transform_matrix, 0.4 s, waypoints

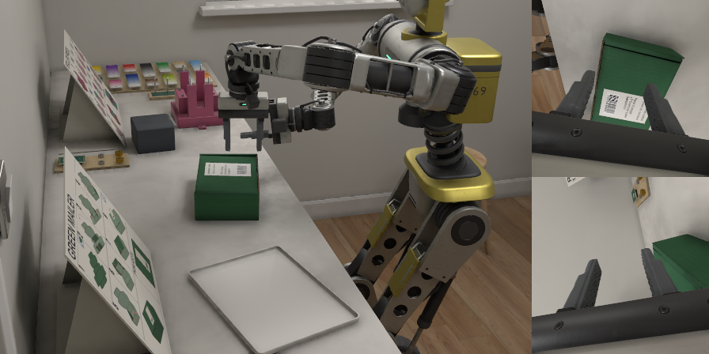R 446 -161 145, 99 -12 -13, -13 1 -99, 50. L 460 73 183, 0 0 -100, 100 -6 0, 60. Base. Camera 553 1552 792, -9 -90 -42, -100 9 1
right matrix: -0.116 -0.127 0.985 0.446 -0.993 0.012 -0.115 -0.161 0.003 -0.992 -0.128 0.145; gripper: 0.050
left matrix: 0.063 0.998 0.000 0.460 0.998 -0.063 0.002 0.073 0.002 0.000 -1.000 0.183; gripper: 0.060
base: 0.000 0.000 0.000

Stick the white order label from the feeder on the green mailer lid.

done
